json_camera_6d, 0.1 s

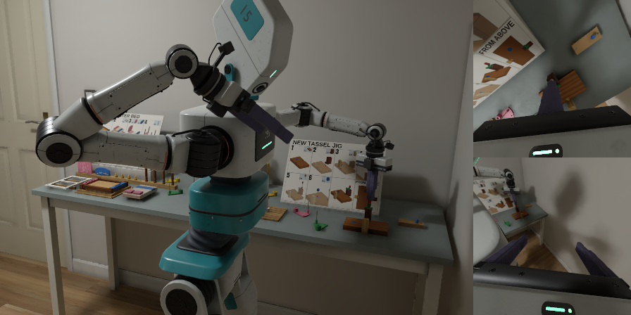R 80 -59 950, 74 53 42, 37 20 -91, 128. L 523 154 1627, -1 97 25, 65 19 -74, 0. Base. Camera 1435, 1 -97 -24
{"right": {"position": [0.080, -0.059, 0.950], "rotation": [0.560, -0.827, 0.050, 0.372, 0.197, -0.907], "gripper": 0.128}, "left": {"position": [0.523, 0.154, 1.627], "rotation": [0.763, -0.151, 0.629, 0.646, 0.193, -0.738], "gripper": 0.000}, "base": [0.000, 0.000, 0.000]}

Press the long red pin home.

{"right": {"position": [0.079, -0.059, 0.949], "rotation": [0.559, -0.828, 0.049, 0.372, 0.197, -0.907], "gripper": 0.128}, "left": {"position": [0.555, 0.145, 1.613], "rotation": [0.758, -0.263, 0.597, 0.647, 0.188, -0.739], "gripper": 0.035}, "base": [0.000, 0.000, 0.000]}
